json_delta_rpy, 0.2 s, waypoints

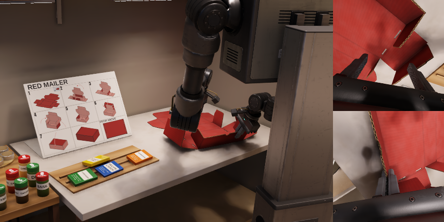R 432 -87 52, 46 17 -87, 86 17 49, 3. L 496 108 115, 22 7 -97, -53 85 -6, 94. Base. Camera -1029 741 741, 89 -30 -34, -31 -95 5

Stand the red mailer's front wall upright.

{"right": {"position": {"x": 6.9, "y": 1.7, "z": 2.1}, "rotation": {"roll": -1.5, "pitch": 7.4, "yaw": -0.5}, "grip": 0.00}, "left": {"position": {"x": 15.8, "y": 3.5, "z": 0.1}, "rotation": {"roll": -1.9, "pitch": 1.3, "yaw": 9.0}}}
